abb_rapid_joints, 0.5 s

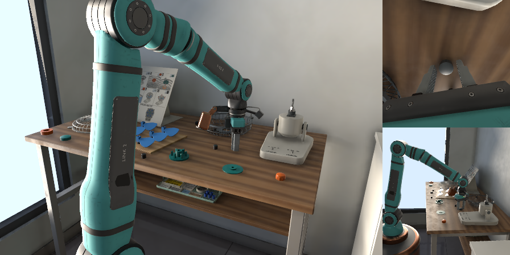R joints 32 4 115 0 61 -130, 564 -312 17, 0 0 -100, -99 -13 0, 43. Base. Camera -497 -293 441, 94 14 -32, 14 -99 0
MoveAbsJ [31.9,4.2,114.9,0.1,60.8,-129.7], vmax, fine, tool0;
g_MoveTo 43.3;
Set_base [0.0,0.0,0.0];

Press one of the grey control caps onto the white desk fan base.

MoveAbsJ [31.9,4.0,114.5,0.1,61.5,-129.6], vmax, fine, tool0;
g_MoveTo 0.0;
Set_base [0.1,0.1,0.0];
